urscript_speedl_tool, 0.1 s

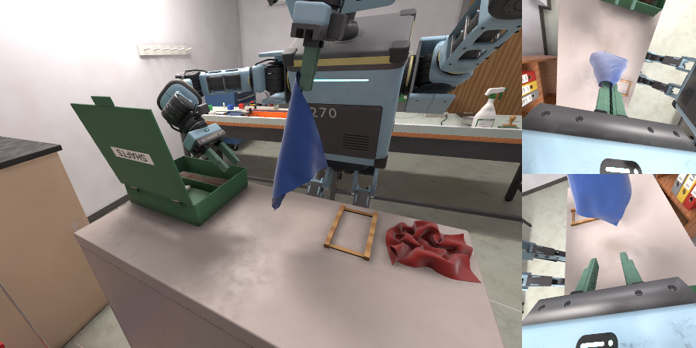R -99 255 596, 67 64 -38, -49 -1 -87, 40. L 84 48 483, -15 99 8, 49 0 87, 2. Base. Camera 420, -2 44 90, 100 5 0

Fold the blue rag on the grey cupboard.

speedl(in_tool([0.000, 0.000, 0.000, 0.00, 0.00, 0.00]), a=5) # right
rq_move(162) # right
speedl(in_tool([0.000, 0.000, 0.000, 0.00, 0.00, 0.00]), a=5) # left
rq_move(250) # left
set_base([0.000, 0.000, 0.00])
